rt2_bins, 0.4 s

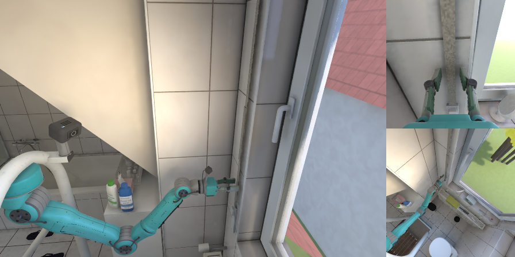R 1160 30 1266, 100 0 0, 0 -100 0, 40. Camera 894 -727 1911, 10 90 -42, 99 -10 1

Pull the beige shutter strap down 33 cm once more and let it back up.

0 128 128 151 128 128 128 148
